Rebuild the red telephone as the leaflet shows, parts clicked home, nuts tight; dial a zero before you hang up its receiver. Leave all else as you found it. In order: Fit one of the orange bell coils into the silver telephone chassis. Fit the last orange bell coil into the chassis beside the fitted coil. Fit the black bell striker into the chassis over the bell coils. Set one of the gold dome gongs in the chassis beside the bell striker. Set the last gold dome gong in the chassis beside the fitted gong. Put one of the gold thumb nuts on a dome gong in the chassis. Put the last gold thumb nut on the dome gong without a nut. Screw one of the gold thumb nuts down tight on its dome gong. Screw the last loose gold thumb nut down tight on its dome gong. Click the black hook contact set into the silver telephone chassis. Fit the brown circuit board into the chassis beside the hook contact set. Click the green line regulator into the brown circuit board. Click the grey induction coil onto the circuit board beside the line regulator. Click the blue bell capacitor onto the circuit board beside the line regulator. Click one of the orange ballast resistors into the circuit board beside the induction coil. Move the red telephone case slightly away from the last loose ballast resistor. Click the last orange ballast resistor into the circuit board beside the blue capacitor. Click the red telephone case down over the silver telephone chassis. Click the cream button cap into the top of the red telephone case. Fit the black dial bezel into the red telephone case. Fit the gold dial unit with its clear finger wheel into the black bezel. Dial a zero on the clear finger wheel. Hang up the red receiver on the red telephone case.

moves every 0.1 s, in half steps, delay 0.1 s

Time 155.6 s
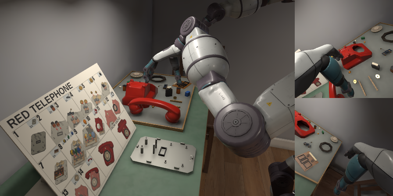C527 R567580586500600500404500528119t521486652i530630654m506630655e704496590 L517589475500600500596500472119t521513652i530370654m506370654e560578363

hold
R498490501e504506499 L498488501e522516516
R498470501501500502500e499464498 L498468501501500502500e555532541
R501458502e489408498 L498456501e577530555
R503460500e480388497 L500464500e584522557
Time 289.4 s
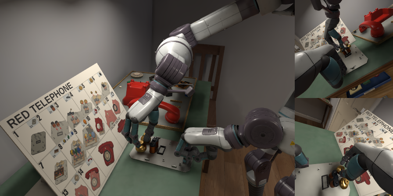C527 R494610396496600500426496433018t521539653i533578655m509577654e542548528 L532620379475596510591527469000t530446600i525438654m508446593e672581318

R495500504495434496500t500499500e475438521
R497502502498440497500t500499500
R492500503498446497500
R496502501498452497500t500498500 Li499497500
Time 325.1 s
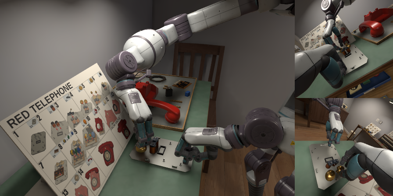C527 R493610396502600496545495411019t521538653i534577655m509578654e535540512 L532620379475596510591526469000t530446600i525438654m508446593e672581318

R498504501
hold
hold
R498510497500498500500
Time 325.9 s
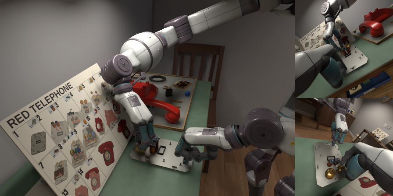C527 R494612396503600497550496414019t521538653i534577655m509578654e535541510 L532620379475596510591526469000t530446600i525438654m508446593e672581318

R497504500500502500500t500505500
Rt500505500i500495500m500494500
R498502501500504500500t500500499i500495500m500500499
Ri500495500
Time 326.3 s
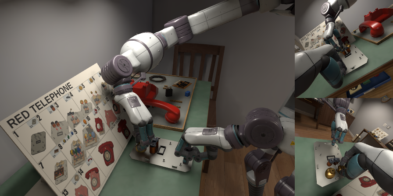C527 R494612396502600496549496413011t521542654i534572655m509575656e536541510 L532620379475596510591526469000t530446600i525438654m508446593e672581318

R497504500502506499500i499494500
R499504498500524500500t500505499i499497499m500497499
R499504498500544500500t501509498i499497498m500495499
R498504501501552502500t501510498i499498498
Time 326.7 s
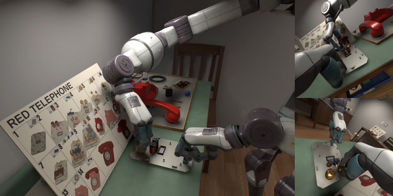C527 R494613396502600496538496407010t521541653i534568655m509574654e536541516 L532620379475596510591527469000t530446600i525438654m508446593e672581318

R497504500501554502500
R499504498500554500500t501506499m500498499
R499504498498554501500e504486539
R499506498498554501500
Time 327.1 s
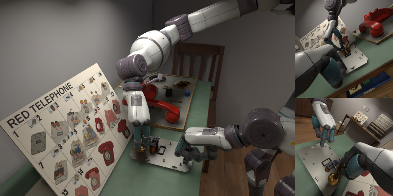C527 R494613396500600497498497400008t520542653i534569654m509573654e538539525 L532620379475596510591527469000t530446600i525438654m508446593e672580318

R499504498500554500500
R500504497500554500500t504508498i499497499m500497500
R500504497501554502500
R500506497501562502500t505510497i499496499m500496499e530564498
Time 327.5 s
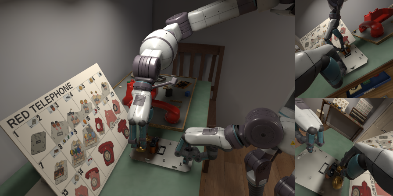C527 R494612396498600496460496409008t519543653i534568654m509573654e539541529 L532620379475596510591526469000t530446600i525438654m508446593e672580318

R500506497501572502500t504508498i499497499m500497499
R500506497501580502500t503507498i500499499m500498499
R499506496504592502500
R499506496504604502500
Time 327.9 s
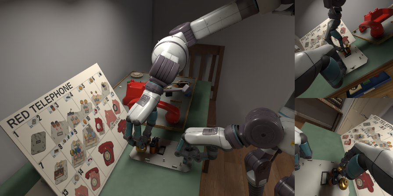C527 R494612396496600497418496443007t519543653i534568654m509572654e546556523 L532620379475596510591526469000t530446600i525438654m508446593e672580318

R499506496504608502500e521558393
R499506496504602502500t504506499i499499500m500499500e512538387
R498506497504584502500e504518400
R499506498506558501500t502504499
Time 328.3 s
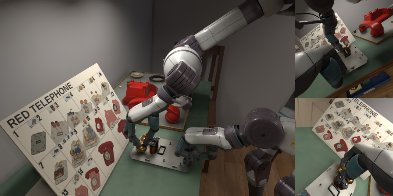C527 R494612395495600500401495515007t519543653i534568654m509574654e549565502 L532620379475596510591526469000t530446600i525437654m508446593e672581318

R498506501504528499500t499501500i501500500m500499500
Rt498499500m500500499
R498502501502498499500i501501500
R500498500502490499500t499499500i500502500m500501500
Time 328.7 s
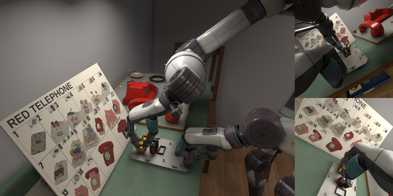C527 R494612395495600502406494533009t518542653i534568654m509574654e550566498 L532620379475596510591526469000t530446600i525438654m508446593e672581318

R500492500502474499500t500499499m500502500
R500490500502454499500t500497499i500503499m500504500e485476553
R497494502500432497500i500504500m500503500e482466580
R497498502498414497500t502498501i500506501
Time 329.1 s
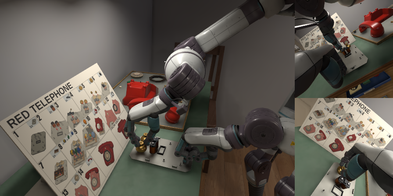C527 R494610395494600502400494508013t518540652i534570653m509576653e547561508 L532620379475596510591527469000t530446600i525438654m508446593e672581318

R500502503498408497500i500506501m500501501e487456597
R500500503498408497500t503500501
R497500502498408497500t502500500
R497502502496412495500e479442553
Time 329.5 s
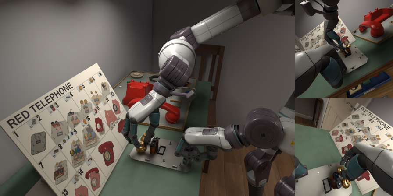C527 R494610395495600500417496444019t520538653i534577654m510578654e544551525 L532620379475596510591526469000t530446600i525438654m508446593e672580318

R496500501495424496500
R494498502495434496500e473436517
R496500501498438497500
R491498502498446497500
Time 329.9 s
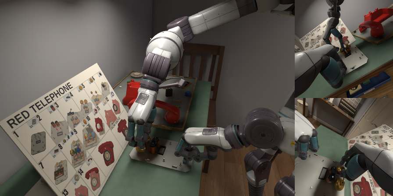C527 R494610395497600497459496409018t521539653i534577654m510578654e538539529 L532620379475596510591526469000t530446600i525438654m508446593e672581318

R497502500498452497500
R496500501498454497500
R496502501500452497500
R497504500500442497500
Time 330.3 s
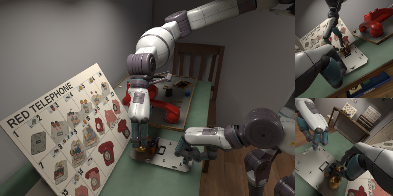C527 R494610396499600496494496400018t521539653i534577654m510578654e537537525 L532620379475596510591526469000t530446600i525438654m508446593e672581318

R498502497500434497500e496522441
R496500498499434498500e503536433
R498500497499444498500
R497502500502462499500
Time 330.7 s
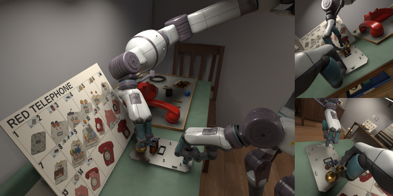C527 R494610396502600495540495408018t521539653i534577654m510578654e537543513 L532620379475596510591526469000t530446600i525438654m508446593e672581318

R497502500502482499500
hold
hold
hold
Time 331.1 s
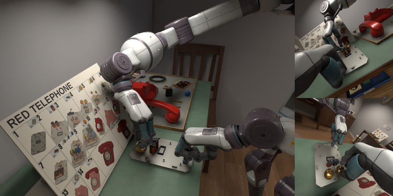C527 R494610396503600496551495414018t521539653i534577654m510578654e536543510 L532620379475596510591526469000t530446600i525438654m508446593e672581318

R499510498502502499500
R500516497
R502516499
R502510499t500501500m500498500
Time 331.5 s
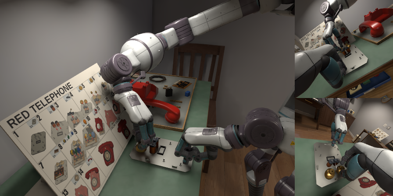C527 R494612395503600497550495414018t521539653i534577654m509578654e537544509 L532620379475596510591526469000t530446600i525438654m508446593e672581318

R499506498500502500500t500504500i499497500m500495500
hold
R499502498500504500500t500499500i500497501m500495500
Ri500497501m500494500
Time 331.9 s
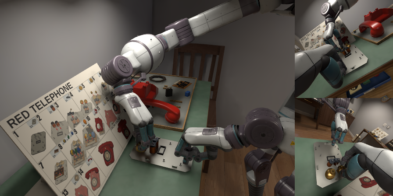C527 R494613395503600496549495413014t521540653i533575654m510574655e537544510 L532620379475596510591526469000t530446600i525438654m508446593e672581318

R498504501500504500500i500496500m499494500
R498504501500506500500i500494500m499493500
R497504502501520502500i500494500m500493499
R497506502503538500500i500494500m500493499
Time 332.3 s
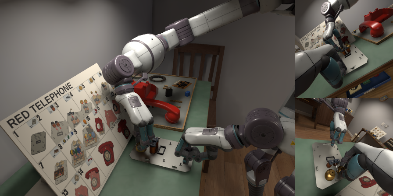C527 R494612395503600496545495411013t521537653i534570655m509571656e537544512 L532620379475596510591527469000t530446600i525437654m508446593e672581318

R498506504502556499500t501507499i499498499m500495497
R498508504500566500500t502513497i499496498m499492496
R500508503501564502500t502508499i499500499m499495497
R501508502500556500500i500500499
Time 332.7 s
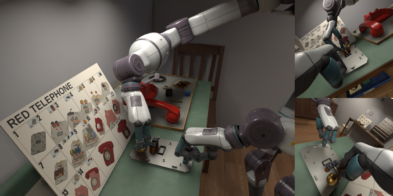C527 R494612395501600496505496400009t520539653i533566654m510570656e539544523 L532620379475596510591527469000t530446600i525438654m508446593e672581318

R500508500500550500500 Li499494501
R500508500500546500500e507500522
R503508500501550502500e515524514
R504508499503560500500t502508498i500498500m500494498e538572502
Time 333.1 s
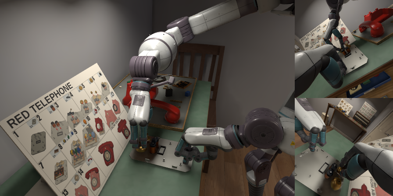C527 R494612395499600496469496405008t520540653i533566654m509569655e541546528 L532620379475596510591527469000t530446600i525438654m508446593e672580318

R503508498503568500500t502506498i500498500e552596487
R502508499501564502500
R502510499501554502500
R500510500501532502500t503505499i500503500m499496498
